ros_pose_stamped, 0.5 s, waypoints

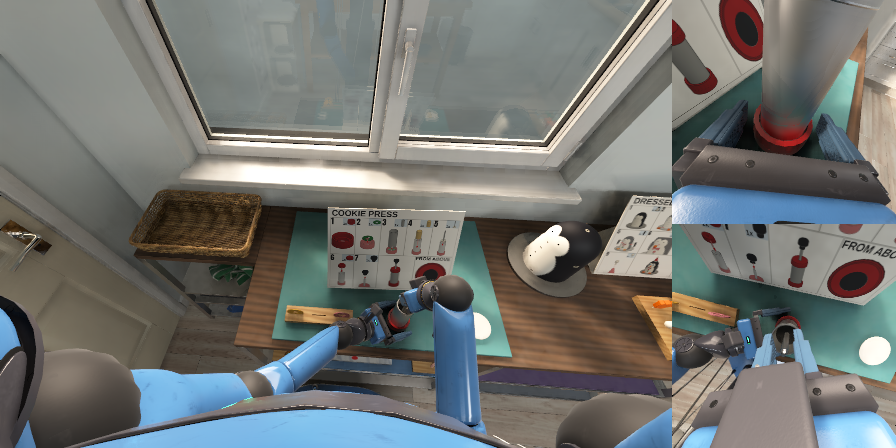R 394 -176 200, 31 14 -94, 41 -91 0, 27. L 389 -179 30, 38 -84 -38, -91 -41 0, 94. Base. Camera 103 5 932, 58 4 -81, 7 -100 0
right_pose: {position: {x: 0.3937, y: -0.1763, z: 0.1998}, orientation: {x: -0.963, y: -0.208, z: -0.168, w: 0.038}}
right_gripper: {position: 0.0272}
left_pose: {position: {x: 0.3892, y: -0.1787, z: 0.0300}, orientation: {x: 0.697, y: -0.449, z: 0.470, w: 0.303}}
left_gripper: {position: 0.0940}
base: {forward: 0.0000, left: 0.0000, turn_left: 0.000}

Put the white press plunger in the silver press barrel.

right_pose: {position: {x: 0.4111, y: -0.1978, z: 0.2747}, orientation: {x: -0.957, y: -0.215, z: -0.192, w: 0.036}}
right_gripper: {position: 0.0299}
left_pose: {position: {x: 0.3813, y: -0.1500, z: 0.1216}, orientation: {x: 0.658, y: -0.493, z: 0.497, w: 0.278}}
base: {forward: -0.0001, left: 0.0001, turn_left: 0.000}
